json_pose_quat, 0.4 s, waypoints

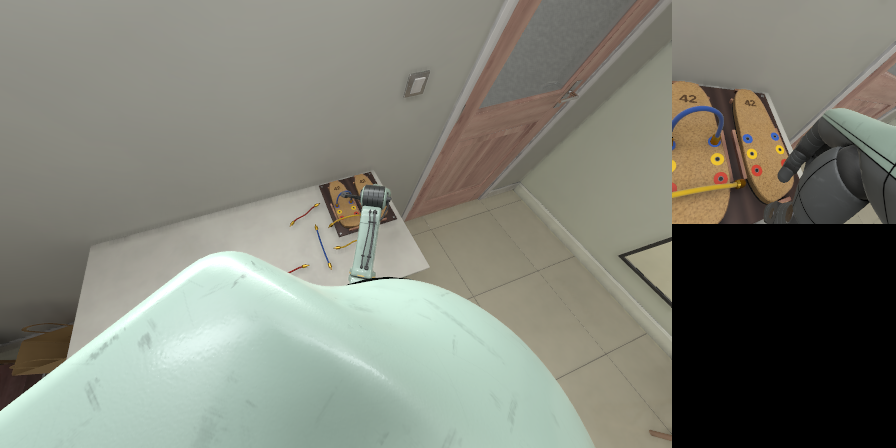R 552 286 959, -3 2 -100, 96 28 -2, 15, tips 19 32 148, 20 80 151, 8 53 90, -13 48 79. Base. Head 43 60. Camera 79 45 1721, 37 34 -87, 68 -74 0
{"arm": {"position": [0.552, 0.286, 0.959], "rotation": [0.016, -0.601, -0.799, 0.002], "gripper": 0.015, "thumb": [0.019, 0.032, 0.148], "index": [0.020, 0.080, 0.151], "middle": [0.008, 0.053, 0.090], "ring": [-0.013, 0.048, 0.079]}, "base": [0.000, 0.000, 0.000], "head": [0.743, 1.049]}

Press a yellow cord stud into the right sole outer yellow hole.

{"arm": {"position": [0.562, 0.298, 0.927], "rotation": [-0.117, -0.458, -0.880, -0.034], "gripper": 0.016, "thumb": [0.019, 0.031, 0.148], "index": [0.020, 0.081, 0.151], "middle": [0.008, 0.053, 0.089]}}
